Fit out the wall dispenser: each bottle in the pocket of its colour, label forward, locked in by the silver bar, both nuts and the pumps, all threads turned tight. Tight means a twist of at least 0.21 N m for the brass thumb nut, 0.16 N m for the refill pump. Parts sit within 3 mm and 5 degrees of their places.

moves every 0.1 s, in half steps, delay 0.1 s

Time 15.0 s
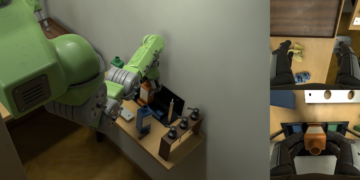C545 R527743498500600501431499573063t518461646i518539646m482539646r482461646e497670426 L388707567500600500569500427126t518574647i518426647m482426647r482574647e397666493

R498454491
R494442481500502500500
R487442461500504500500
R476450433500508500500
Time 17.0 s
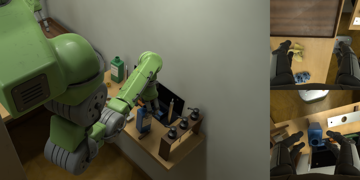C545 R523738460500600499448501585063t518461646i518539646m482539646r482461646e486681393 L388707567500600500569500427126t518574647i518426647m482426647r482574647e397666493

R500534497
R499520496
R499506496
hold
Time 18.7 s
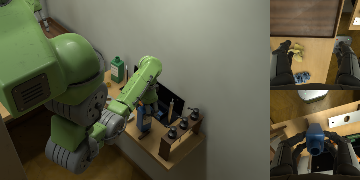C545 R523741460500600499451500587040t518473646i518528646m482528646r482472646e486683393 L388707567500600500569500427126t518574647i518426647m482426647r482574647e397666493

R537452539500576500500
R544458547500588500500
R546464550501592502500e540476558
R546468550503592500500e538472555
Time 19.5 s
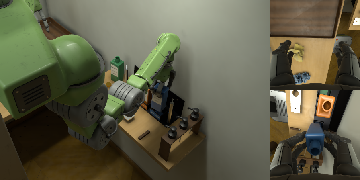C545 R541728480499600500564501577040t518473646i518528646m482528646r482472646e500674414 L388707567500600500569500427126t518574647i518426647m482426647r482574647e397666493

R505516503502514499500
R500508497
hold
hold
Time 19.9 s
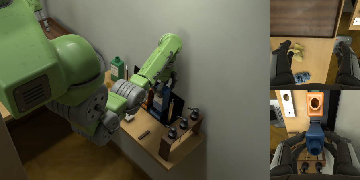C545 R542730482500600500572500569040t518473646i518528646m482528646r482472646e502675416 L388707567500600500569500427126t518574647i518426647m482426647r482574647e397666493

hold
R499510498500502500500e500492500
R499520498e501498502 Le501496502
R499526498
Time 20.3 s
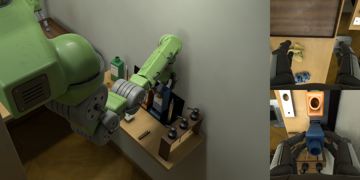C545 R542732482500600500573500568040t518473646i518528646m482528646r482472646e502674416 L388707567500600500569500427126t518574647i518426647m482426647r482574647e397666493

R500528497
R500530497
R500534497
R499534496
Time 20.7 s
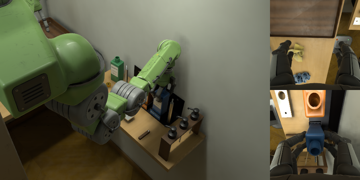C545 R542739482500600500573500568040t518473646i518528646m482528646r482472646e502676416 L388707567500600500569500427126t518574647i518426647m482426647r482574647e397666493

R499526496
R500514497
hold
R499502496
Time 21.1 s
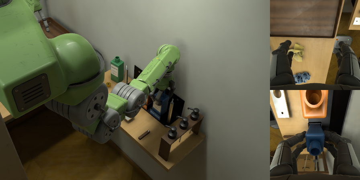C545 R542743482500600500573500568040t518473646i518528646m482528646r482472646e502678416 L388707567500600500569500427126t518574647i518426647m482426647r482574647e397666493

hold
Rt500515495i500475492m500476492r500524492 L505500496500502500500t500497500i500503500m500503500r500497500
Rt500505499i500491498m500491498r500508498 L523502490502510499500t500492500i500509500m500509500r500491500
Rt500499500i500501500m500501500r500499500 L546506483503518497500t500488500i500512500m500512500r500488500
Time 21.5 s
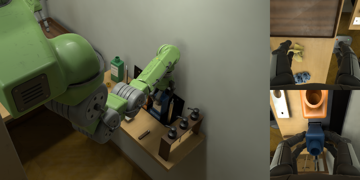C545 R542743482500600500573500568040t518472646i518528646m482528646r482472646e502678416 L389707567500600500568500426126t518572647i518428647m482428647r482572647e398666493

Rt500499500m500501500r500499500 L572514476504528499500t500489500i500511500m500511500r500489500
Rt500499500i500502500m500502500r500499500 L593518472506538498500t500492500i500511500m500511500r500489500
Rt500498500i500502500m500502500r500498500 L604518470506542498500t500494500i500511500m500511500r500489500
Rt500494500i500506500m500506500r500494500 L605520469506542498500t500495500i500511500m500511500r500489500
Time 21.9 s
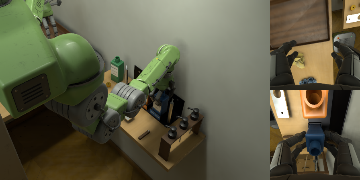C545 R542744482500600500573500568045t518470646i518531646m482531646r482470646e502678416 L405711562502600503549502413101t518559647i518442647m482442647r482558647e403670487

Rt500494500m500506500 L604520470507542496500t500495500i500511500m500511500r500489500
R500494497 L601520470507542496500t500493500i500511500m500511500r500489500
R499476496m500502500 L603520468506540498500t500492500i500510500m500510500r500490500e533516474
R499458496 L605520469507542499500t500491500i500505500m500505500r500495500e533516477
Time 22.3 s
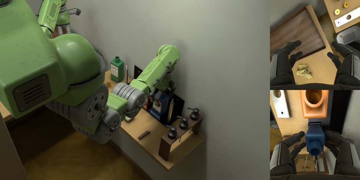C545 R542743482500600500573500568056t518464646i518536646m482536646r482465646e502678416 L428715557505600508519506402081t518552647i518455647m482455647r482545647e411677480

R499440487500496500500e501488502 L604520470509542498500t500491500i500504500m500504500r500496500e531516478
R501430470500492500500 L603522468509542498500t500492500
R501426443500486500500 L603520468509540498500i500515498m500515498r500485498
R501434416500478500500 L604518470510540499500t500499500i500501500m500501500r500499500
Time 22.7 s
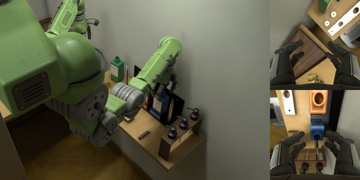C545 R543730478500600501570499571056t518464646i518536646m482536646r482464646e501676414 L451720551508599511488512401065t518541647i518460647m482460647r482540647e417680475

R502446397500472500500 L604518467511542501500t500499500
R503458388498470501500 L604518467511542501500
R502468384498470501500 L601518470510540499500
R502476384497470500500 L597518474510538499500
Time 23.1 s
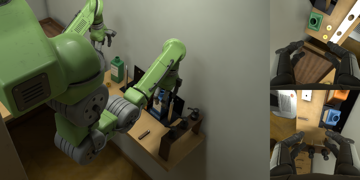C545 R543719457500600502554498584056t518464646i518536646m482536646r482464646e496676399 L474725544511598516459519411063t518540647i518461647m482461647r482539647e425683472

R503482385497468500500 L575514479508530501500
R502486390496470501500 L551510485506522500500
R502490411496476501500 L525504492
R498494438497482500500e482498470
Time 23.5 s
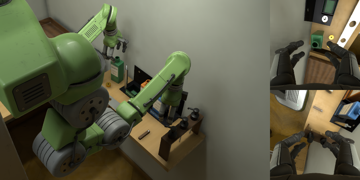C545 R544716433500600501535499594056t518464646i518536646m482536646r482464646e489675384 L489728540513598518441522422063t518540647i518461647m482461647r482539647e431683472

R498498467e492506488 L497498500502500499500e500494500
R499500487
R500498497498500501500
R499500498
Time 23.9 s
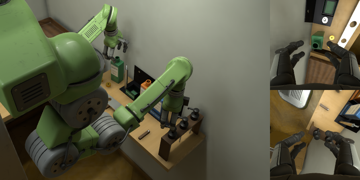C545 R544715427501600501529499596056t518464646i518536646m482536646r482464646e486675380 L489728541514597518441523422063t518540647i518461647m482461647r482539647e431683471

hold
L499498498
hold
hold
R496500498
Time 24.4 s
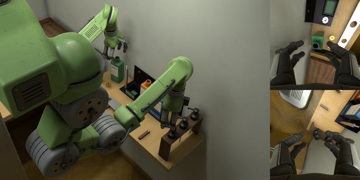C545 R544715427500600500529500596056t518464646i518536646m482536646r482464646e487675380 L489728541514597518441523422063t518540647i518461647m482461647r482539647e431683471

hold
hold
hold
L500524500
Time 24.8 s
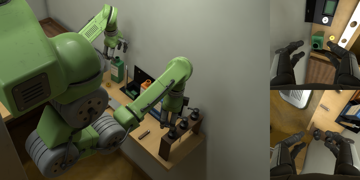C545 R543715427500600500529500596056t518464646i518536646m482536646r482464646e486675380 L489728541514597518441523422063t518540647i518461647m482461647r482539647e431683471

L500550500498500501500
L500558500
L501552502
L500544500
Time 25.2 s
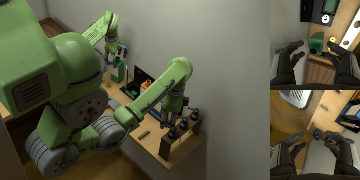C545 R543715427500600500529500596056t518464646i518536646m482536646r482464646e486675380 L489738541513598517441522422063t518540647i518461647m482461647r482539647e431685472

L499534498
L497520497
hold
hold
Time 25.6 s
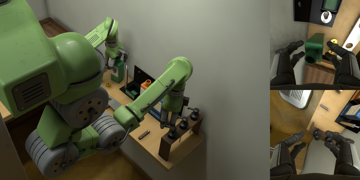C545 R543715427500600500529500596056t518464646i518536646m482536646r482464646e486675380 L489744541513598518441522422063t518540647i518461647m482461647r482539647e431687471

hold
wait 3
L500496497
hold
hold
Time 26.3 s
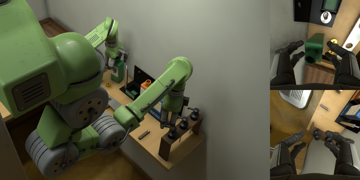C545 R543715427500600500529500596056t518464646i518536646m482536646r482464646e486675380 L490744541513598518441522422063t518540647i518461647m482461647r482539647e431687471

hold
Lt500494500i500506500m500506500r500494500
L499500498t500489500i500511500m500511500r500489500
Lt500488500i500512500m500512500r500488500
Lt500491500
Lt500493498i500510498m500510498r500490498
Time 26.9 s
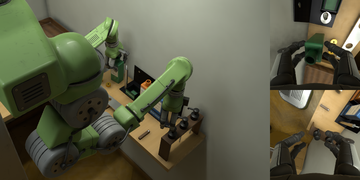C545 R543715427500600500529500596056t518464646i518536646m482536646r482464646e486675380 L490744541513598518441522422046t518531647i518469647m482469647r482531647e431687471

Lt500485495i500523493m500523493r500478493
Lt500477491i500534486m500534486r500467486
hold
L497490497
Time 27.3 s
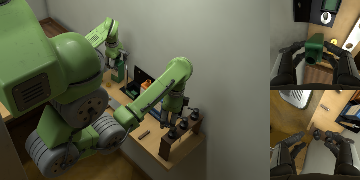C545 R543715427500600500529500596056t518464646i518536646m482536646r482464646e486675380 L490744541513598518441522422041t518529646i518471646m482471646r482529646e431687471

L496476493500502500500i500531488m500531488
L490466477
L481464451500502500500
L472466423500504500500
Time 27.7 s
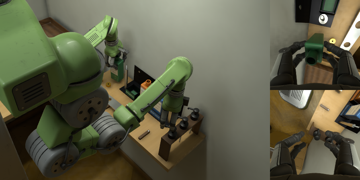C545 R543715428500600500529500596056t518464646i518536646m482536646r482464646e486675380 L489740539513598518441522423041t518528646i518472646m482472646r482528646e430687470

L469466404500506500500
L478468402500506500500
L493472407498508501500
L516474427498508501500
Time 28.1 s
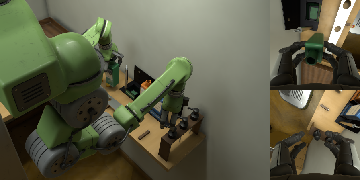C545 R543715427500600500529500596056t518464646i518536646m482536646r482464646e486675380 L483733521515597518438523425041t518528646i518472646m482472646r482528646e421690457

L541478453498508501500
L568482477498506501500
L592484499499506498500
L597488511499508498500
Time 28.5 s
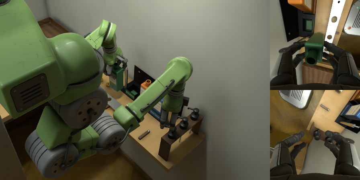C545 R543715427500600500529500596056t518464646i518536646m482536646r482464646e487675380 L492729510515598517434522429041t518528646i518472646m482472646r482528646e424689455

L587494517
L563504514502504499500
L534514508
L513516502
